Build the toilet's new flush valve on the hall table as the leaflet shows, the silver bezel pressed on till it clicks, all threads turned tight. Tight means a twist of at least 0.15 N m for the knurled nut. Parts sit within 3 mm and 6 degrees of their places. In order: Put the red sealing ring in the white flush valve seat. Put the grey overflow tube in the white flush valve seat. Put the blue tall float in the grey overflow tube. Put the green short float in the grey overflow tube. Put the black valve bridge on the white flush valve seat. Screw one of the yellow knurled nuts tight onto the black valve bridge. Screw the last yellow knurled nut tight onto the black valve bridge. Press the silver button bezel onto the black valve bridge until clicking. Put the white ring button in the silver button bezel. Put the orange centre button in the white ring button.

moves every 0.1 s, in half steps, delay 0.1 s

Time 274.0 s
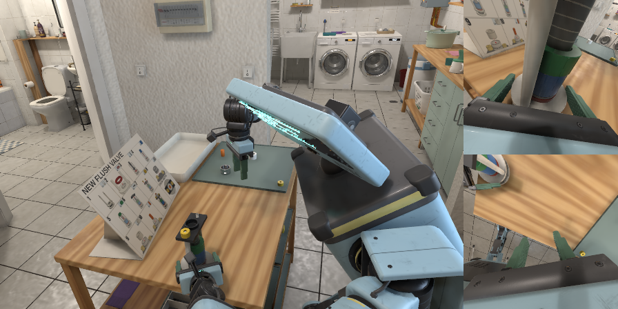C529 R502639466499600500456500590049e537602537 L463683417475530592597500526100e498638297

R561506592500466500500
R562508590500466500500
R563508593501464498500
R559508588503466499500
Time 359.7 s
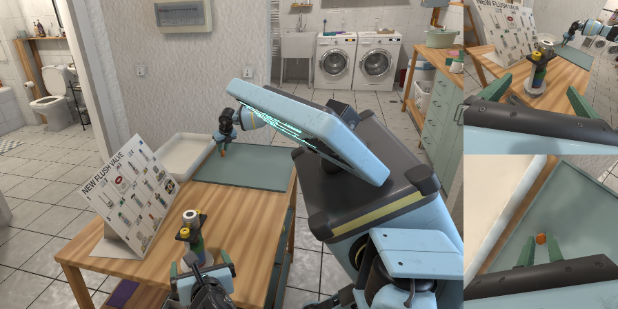C529 R477686597483594530586500551019e555625548 L473647383475529592597500526110e529626267

hold
hold
R500484500
R500464500
R501448498
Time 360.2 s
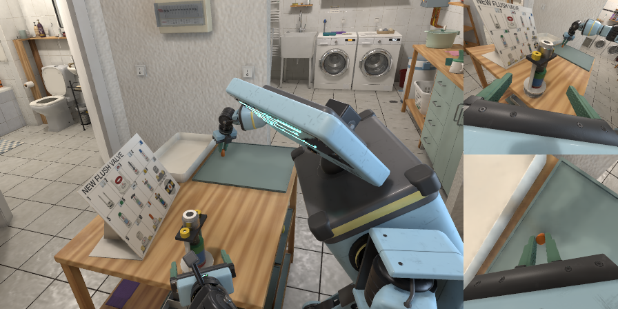C529 R477683597482594530586500551018e556625548 L473648383475529592597500526110e529626267

R500438496e503482499 Le498500499
R498432473
R495428447
R494442421
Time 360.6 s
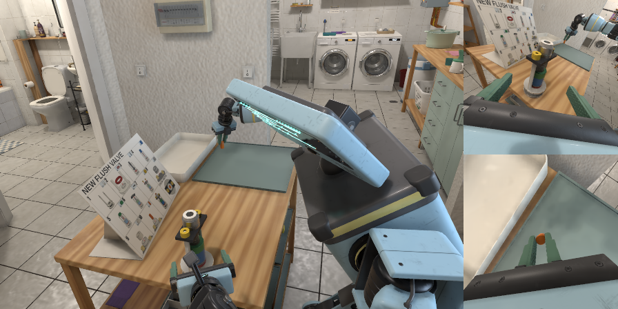C529 R476670593482594530586500551018e558622548 L473648383475529592597500526110e528626267

R493460404498498499500
R493472397
R492474394498498499500
R491476393
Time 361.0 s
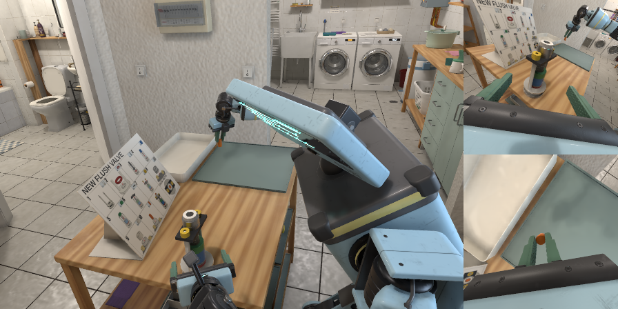C529 R475661572482594530585500552018e560622548 L473647383475529592597500526110e529626267

R491476393498498499500
R492476392e483480494
R492476392498498499500e476474493
R491476393
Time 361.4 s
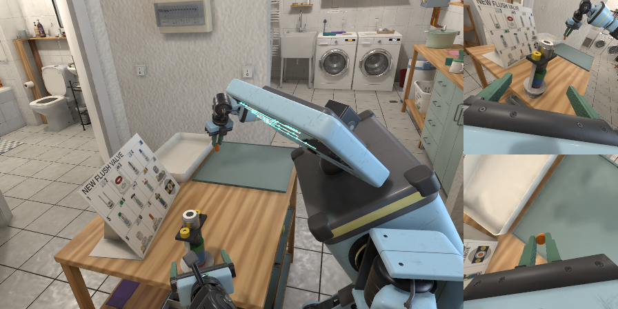C529 R473655549481594529585500553018e557618547 L473647383475529592597500526110e529626267

R492478394
R492476394498498499500
R492474394
R492476394e447464475
